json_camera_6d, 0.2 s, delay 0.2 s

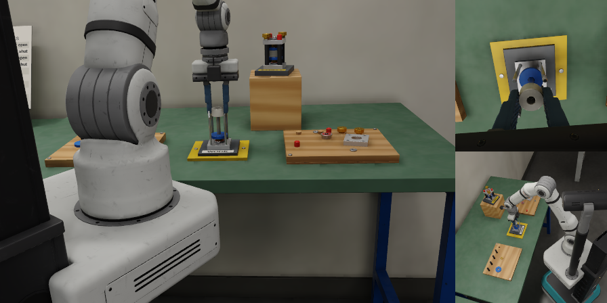R -25 -110 1137, 4 94 33, 100 -1 -9, 30. Base. Camera 383, -4 -94 -33
{"arm": {"position": [-0.025, -0.110, 1.137], "rotation": [0.085, -0.332, 0.939, 0.995, -0.013, -0.094], "gripper": 0.030}, "base": [0.000, 0.000, 0.000]}

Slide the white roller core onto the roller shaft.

{"arm": {"position": [-0.023, -0.069, 1.151], "rotation": [0.085, -0.333, 0.939, 0.995, -0.012, -0.094], "gripper": 0.000}, "base": [0.000, 0.000, 0.000]}
